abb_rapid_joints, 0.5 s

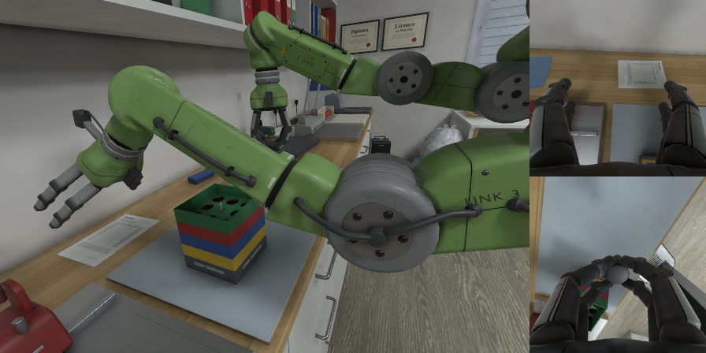R joints -23 26 63 28 72 -162 -131, 570 11 219, 0 0 -100, -70 -72 0, 6, tips 19 -11 145, 18 11 146, -18 13 146, -18 -14 146. L joints 20 -10 67 62 157 81 -113, 656 408 209, 72 26 -64, 34 -94 0, 126, tips 18 74 147, 18 -74 147, -18 -74 147, -18 74 147. Torso joints 754. Base. Camera 123 484 389, 66 -65 -37, -72 -69 -7
T_ROB_R: MoveAbsJ [-23.2,26.2,63.1,28.2,72.2,-161.9,-130.5], vmax, fine, tool0;
T_ROB_R: g_MoveTo 6.2;
T_ROB_R: Set_thumb [19.3,-10.8,145.3];
T_ROB_R: Set_index [18.4,11.4,146.4];
T_ROB_R: Set_middle [-18.4,12.9,145.6];
T_ROB_R: Set_ring [-18.4,-14.2,146.3];
T_ROB_L: MoveAbsJ [20.1,-9.9,67.4,61.7,157.0,81.2,-113.2], vmax, fine, tool0;
T_ROB_L: g_MoveTo 126.1;
T_ROB_L: Set_thumb [18.4,74.0,146.6];
T_ROB_L: Set_index [18.4,-74.1,146.5];
T_ROB_L: Set_middle [-18.4,-74.1,146.5];
T_ROB_L: Set_ring [-18.4,74.1,146.5];
Set_torso [753.5];
Set_base [0.0,0.0,0.0];

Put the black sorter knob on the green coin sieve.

T_ROB_R: MoveAbsJ [-35.3,40.7,44.5,31.0,67.8,-156.8,-142.2], vmax, fine, tool0;
T_ROB_R: g_MoveTo 0.0;
T_ROB_R: Set_thumb [18.3,3.2,138.3];
T_ROB_R: Set_index [18.4,-13.6,133.4];
T_ROB_R: Set_middle [-18.4,-9.2,134.6];
T_ROB_R: Set_ring [-18.4,10.7,134.3];
T_ROB_L: MoveAbsJ [20.1,-9.9,67.4,61.7,157.1,81.2,-113.3], vmax, fine, tool0;
Set_base [0.1,-0.1,0.0];
